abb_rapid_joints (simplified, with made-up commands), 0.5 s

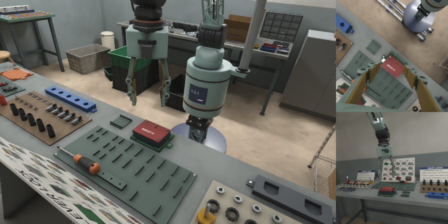R joints -4 27 108 0 45 153, 731 45 1013, 0 0 -100, -52 86 0, 90. Torso joints 69. Base. Camera 1242 420 1386, -72 -41 -56, -52 85 5
MoveAbsJ [-3.8,27.4,107.8,-0.1,44.9,152.6], v10, fine, tool0;
g_MoveTo 89.8;
Set_torso [69.0];
Set_base [0.0,0.0,0.0];

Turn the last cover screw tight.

Stop;
